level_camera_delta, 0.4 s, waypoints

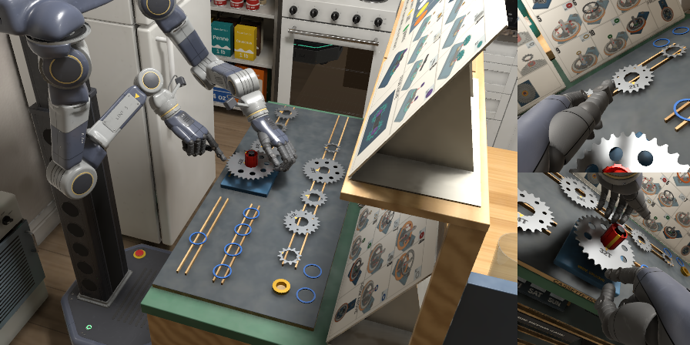R -147 837 1166, 5 100 -2, 90 -5 -43, 0, tips 33 78 94, 31 121 117, 6 40 64, -10 37 59, -22 38 55. L 43 838 1116, -11 94 -32, -86 7 50, 0, tips 64 -96 80, 23 -80 105, 5 -78 110, -13 -77 106, -31 -69 91. Base. Camera 899, 2 61 80, 100 -3 0

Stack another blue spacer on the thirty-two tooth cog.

R512500436501496502500t500500499i498491505m500500500r500500501l500500500 L506457512502501499500t500499499i500500500m500495501r500499500l500500500 B500500500
